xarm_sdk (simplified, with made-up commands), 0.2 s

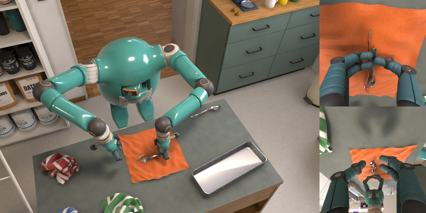R 542 -191 989, -1 26 -97, -100 1 1, 30, tips 0 -24 146, 12 23 147, -12 23 146. L 548 20 880, 0 0 -100, 100 0 0, 2, tips 0 11 130, 12 -8 131, -12 -7 131. Base. Camera 1252 -234 2101, -62 21 -76, 33 94 -1
right.set_servo_cartesian([542.1, -191.0, 988.9, 179.6, 15.2, -90.5])
right.set_gripper_position(205)
right.move_thumb(0.0, -24.3, 145.6)
right.move_index(11.5, 23.0, 146.6)
right.move_middle(-11.5, 23.3, 146.5)
left.set_servo_cartesian([547.5, 20.2, 880.4, 179.8, 0.0, 90.0])
left.set_gripper_position(11)
left.move_thumb(0.0, 11.3, 130.1)
left.move_index(11.5, -7.8, 130.7)
left.move_middle(-11.5, -7.0, 130.7)
base.move(0.0, 0.0, 0.0)

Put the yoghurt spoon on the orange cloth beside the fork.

right.set_servo_cartesian([542.0, -190.9, 988.8, 179.6, 15.2, -90.5])
right.set_gripper_position(206)
right.move_thumb(0.0, -24.8, 145.6)
right.move_index(11.5, 23.4, 146.5)
right.move_middle(-11.5, 23.5, 146.4)
left.set_servo_cartesian([547.6, 20.4, 880.7, 179.8, 0.0, 90.0])
left.set_gripper_position(0)
left.move_thumb(0.0, 7.8, 127.6)
left.move_index(11.5, -6.4, 130.7)
left.move_middle(-11.5, -5.6, 130.3)
base.move(0.1, 0.0, 0.0)
